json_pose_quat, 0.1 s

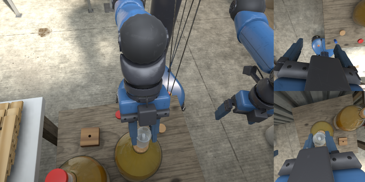R 678 -133 424, 43 8 -90, 18 -98 0, 35. L 577 166 315, 0 0 -100, -10 -99 0, 94. Base. Camera 788 -164 818, -50 3 -87, -2 100 5
{"right": {"position": [0.678, -0.133, 0.424], "rotation": [0.021, -0.971, -0.087, -0.222], "gripper": 0.035}, "left": {"position": [0.577, 0.166, 0.315], "rotation": [0.001, 0.999, -0.051, -0.002], "gripper": 0.094}, "base": [0.000, 0.000, 0.000]}

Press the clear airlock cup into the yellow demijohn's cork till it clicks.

{"right": {"position": [0.678, -0.133, 0.413], "gripper": 0.029}}
